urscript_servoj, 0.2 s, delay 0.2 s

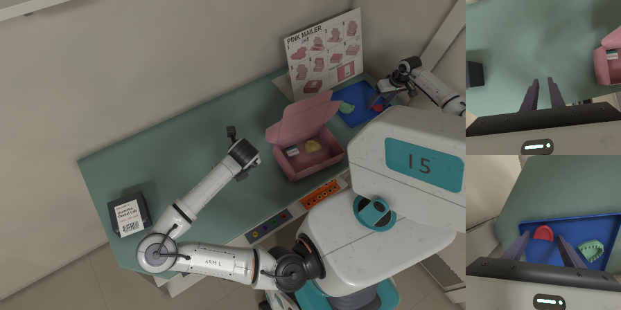R joints 93 64 -96 64 -89 81 10, 537 -539 868, 13 -3 -99, 18 98 0, 74. L joints 121 63 -92 129 -79 94 -112, 390 242 1025, 31 1 -95, 3 -100 0, 24. Torso joints 301. Base. Camera -43 424 1902, 48 -21 -85, -40 -92 0
servoj([1.6269, 1.1193, -1.6683, 1.1196, -1.5550, 1.4053, 0.1797]) # right
rq_move(108) # right
servoj([2.1177, 1.0930, -1.6140, 2.2521, -1.3869, 1.6364, -1.9479]) # left
rq_move(207) # left
set_torso([0.301])
set_base([0.000, 0.000, 0.0000])

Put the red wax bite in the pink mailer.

servoj([1.6471, 1.1239, -1.7075, 1.1291, -1.5415, 1.3844, 0.1839]) # right
rq_move(182) # right
servoj([2.1140, 1.0944, -1.6168, 2.2548, -1.3917, 1.6327, -1.9470]) # left
set_torso([0.303])
